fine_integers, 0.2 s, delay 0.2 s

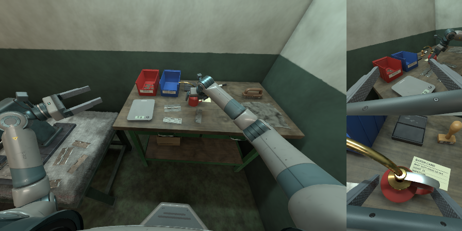R 843 -119 43, 56 6 -83, 11 -99 0, 125. L 572 423 257, 77 -63 -7, -64 -77 -1, 128. Camera 136 7 589, 69 4 -72, 6 -100 0
84299,-11937,4256,-29647,-1601,-9122,12533,57211,42320,25654,18952,-6868,17699,12800

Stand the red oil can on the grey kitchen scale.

84314,-11810,4701,-29670,-1602,-9095,9199,57236,42320,25648,18949,-6880,17710,12800
